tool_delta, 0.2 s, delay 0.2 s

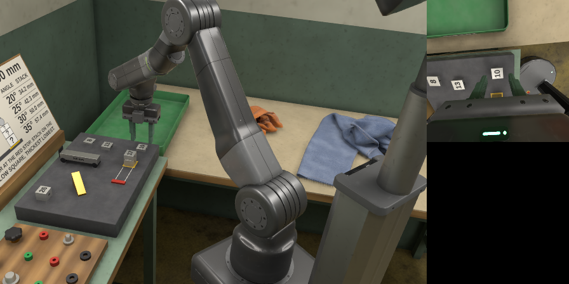R -175 700 1134, 0 100 0, 99 0 -16, 47. Base. Camera 745, 4 52 85, 100 -8 0

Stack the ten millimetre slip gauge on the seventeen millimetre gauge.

R501500505500500500500 B500500500
